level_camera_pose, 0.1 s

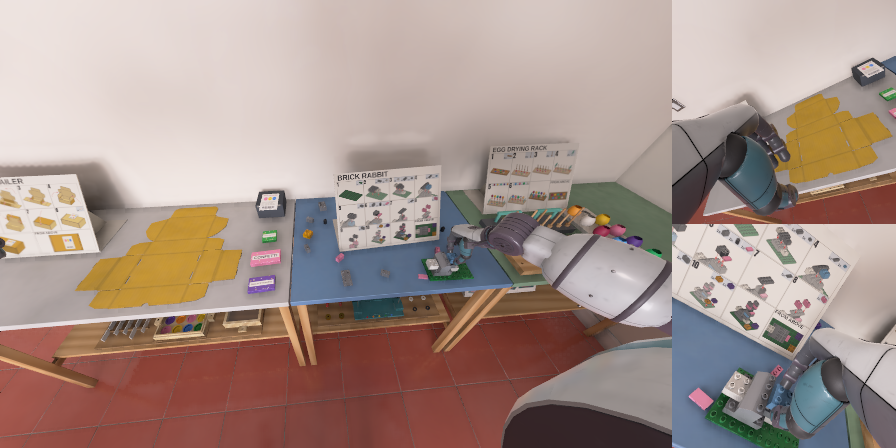R 413 633 508, 0 100 -1, -5 1 100, 13, tips 22 34 153, 24 80 154, 9 56 78. L -613 318 235, 0 100 1, 32 1 -95, 36, tips 21 -30 154, 30 -86 154, 5 -87 154. Base. Camera 711, 0 69 73, 100 0 0
R603658377500600499495501600013t500500500i500500500m500500500 L347579309500600501532501405036t500500500i500500500m500500500 B500500500

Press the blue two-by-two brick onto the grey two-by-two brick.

R603659377500600499495501600000t504526492i504476492 Li500499500
